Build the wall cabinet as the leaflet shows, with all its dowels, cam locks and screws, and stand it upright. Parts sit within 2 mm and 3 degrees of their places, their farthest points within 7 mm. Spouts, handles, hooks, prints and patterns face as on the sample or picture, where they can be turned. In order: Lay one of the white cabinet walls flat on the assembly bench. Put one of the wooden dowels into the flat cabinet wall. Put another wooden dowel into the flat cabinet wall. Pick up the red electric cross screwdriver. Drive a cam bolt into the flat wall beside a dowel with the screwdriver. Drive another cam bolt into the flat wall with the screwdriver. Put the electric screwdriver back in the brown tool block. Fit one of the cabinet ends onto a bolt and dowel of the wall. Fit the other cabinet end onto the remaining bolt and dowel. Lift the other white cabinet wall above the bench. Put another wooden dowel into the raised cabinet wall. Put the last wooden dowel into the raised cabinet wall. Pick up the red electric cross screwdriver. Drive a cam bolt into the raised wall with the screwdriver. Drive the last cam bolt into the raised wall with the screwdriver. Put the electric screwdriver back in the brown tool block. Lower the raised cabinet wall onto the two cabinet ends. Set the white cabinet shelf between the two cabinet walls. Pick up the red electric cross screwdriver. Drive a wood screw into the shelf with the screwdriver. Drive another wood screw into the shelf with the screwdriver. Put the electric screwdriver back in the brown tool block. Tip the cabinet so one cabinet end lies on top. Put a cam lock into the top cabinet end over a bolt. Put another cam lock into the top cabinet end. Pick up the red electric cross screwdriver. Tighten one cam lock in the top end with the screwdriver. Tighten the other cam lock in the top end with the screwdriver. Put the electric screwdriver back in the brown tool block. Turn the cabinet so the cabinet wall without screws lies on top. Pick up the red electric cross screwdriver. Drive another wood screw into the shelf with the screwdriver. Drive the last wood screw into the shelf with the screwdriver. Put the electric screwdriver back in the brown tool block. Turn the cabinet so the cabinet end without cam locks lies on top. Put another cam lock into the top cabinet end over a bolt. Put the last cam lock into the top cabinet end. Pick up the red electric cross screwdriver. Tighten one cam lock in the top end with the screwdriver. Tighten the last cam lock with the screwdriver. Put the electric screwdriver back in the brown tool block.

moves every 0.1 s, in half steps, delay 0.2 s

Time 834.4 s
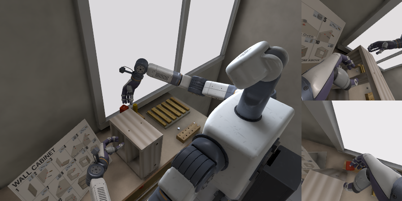C539 R475689474498582443443546568061t515509624i521585626m504585625r487586622l473588610e570658473 L469706415573515567568482429036t515479624i523428625m506428625r490460566l479461560e488687293

R484504506535478507500
R487508503535478507500
R488512502534480506500e508498506 L500502500
R493516501534480506500
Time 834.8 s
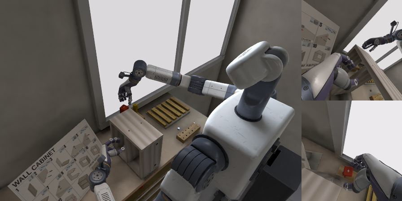C539 R471689476501593464431527567061t515509624i521585626m504585625r487586622l473588610e570657473 L471708414571518568569500427036t515479624i523428625m506428625r490460566l479461560e496693294

R494518499535480507500
R495520497535478507500
R496520498532480507500
R497512500519488505500
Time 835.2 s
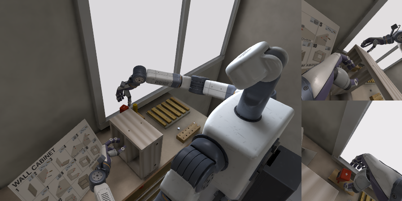C539 R470692477500599487421508561061t515509624i521585626m504585625r487586622l473588610e571657475 L471708414571517568569500427036t515479624i523428625m506428625r490460566l479461560e496693294

hold
hold
R500500500500500500500
hold
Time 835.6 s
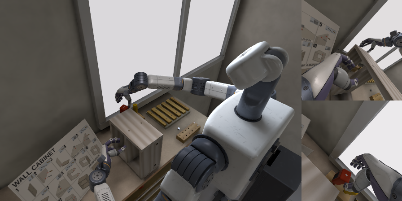C539 R469695477497600502416497553061t515509624i521585626m504585625r487586622l473588610e573659475 L471708414571517568569500427036t515479624i523428625m506428625r490460566l479461560e496693294

R499518498 L511502509t500494500i500505500m500505500
R499546496503500500500 L528506524
R501574494 L537508535i500505500m500505500
R500590497503500500500 L534506531t500496499m500502499l500500499e500506513
R500584500 L525504524t501488497i500506499m500506498r500500498l500500498e498504510
R500564500 L516504516t500497499i500502499m500503499r500500499l500500499e498502507
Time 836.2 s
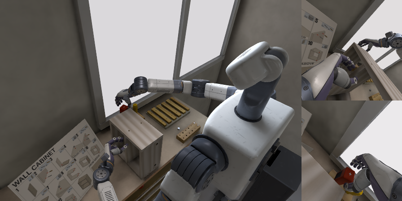C539 R469703477497600503416496553061t515509624i521585626m504585625r487586622l473588610e573662473 L475709417572518568569500427026t515473624i523433625m506433625r490460566l479461560e497695296

R500540500 L511504509t501491498i499505499m500505499r500500498l501500498
R500526500 Lt499505502i500497501m500497502r500500501l501500501
R500520500 Lt499506502m500497501
R500518500 Lt499507502
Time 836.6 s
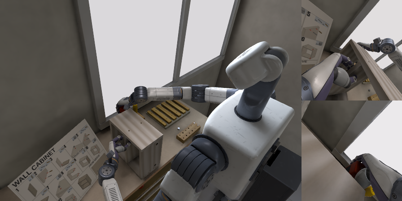C539 R469716477497600504415496553061t515509624i521585626m504585625r487586622l473588610e574668471 L479710421572517568569500427016t516468623i523437624m506437624r490460565l479461558e496695297

R500512500 Lt500502500l500500501
R500506500
hold
Lt500499500
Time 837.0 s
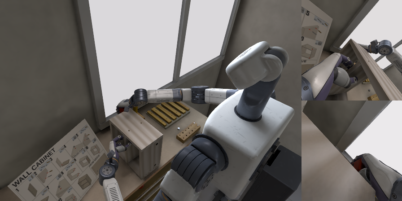C539 R469719477497600503416496553061t515509624i521585626m504585625r487586622l473588610e574669470 L479710421571517568569500427024t515474625i523434626m506435625r490460566l479461559e496695297

Rt500499500 L498500501
hold
hold
hold
